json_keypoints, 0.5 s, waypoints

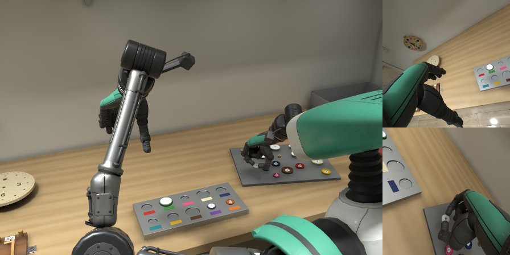R 556 -166 898, 0 1 -100, 97 25 0, 5, tips 18 32 106, 18 60 108, 6 43 67, -10 41 60, -22 40 54. L 467 284 1185, 0 0 -100, -100 0 0, 96, tips 15 12 123, 21 -106 124, 4 -106 125, -13 -107 122, -28 -104 102. Base. Camera -242 613 1578, 75 -50 -44, -57 -82 -3
{"right": {"points": [556.3, -167.6, 1017.6, 544.4, -169.6, 897.6, 568.6, -163.2, 897.7], "thumb": [17.7, 31.6, 106.4], "index": [18.1, 60.0, 107.6], "middle": [6.5, 43.4, 66.9], "ring": [-9.8, 41.1, 59.8], "little": [-21.6, 40.5, 53.9]}, "left": {"points": [467.2, 284.2, 1305.3, 409.3, 284.2, 1185.2, 525.3, 284.3, 1185.3], "thumb": [15.0, 12.0, 123.1], "index": [21.1, -105.7, 124.2], "middle": [4.0, -106.2, 125.3], "ring": [-12.5, -106.9, 121.5], "little": [-28.1, -104.4, 102.2]}, "base": [0.0, 0.0, 0.000]}

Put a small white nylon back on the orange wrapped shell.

{"right": {"points": [520.0, -61.7, 1009.1, 509.5, -64.0, 889.1, 530.7, -57.4, 889.2], "thumb": [17.6, 32.9, 105.3], "index": [18.2, 56.4, 106.0], "middle": [6.4, 43.5, 66.8], "ring": [-9.8, 41.2, 59.7], "little": [-21.3, 40.5, 53.7]}, "left": {"points": [467.2, 284.6, 1305.1, 409.3, 284.5, 1185.1, 525.3, 284.5, 1185.2]}}
